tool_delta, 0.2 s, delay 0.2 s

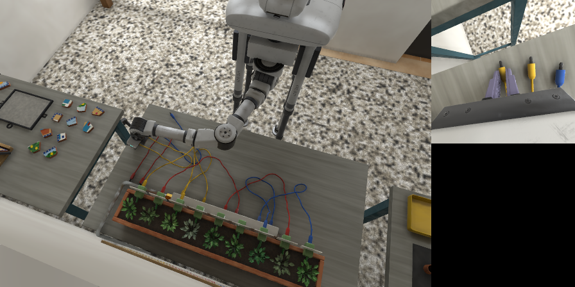R -424 1153 607, -34 93 14, 42 2 91, 13. Base. Camera 1169, -3 89 46, 100 3 0

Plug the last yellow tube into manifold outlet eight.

R516499453502502498488 B500500500
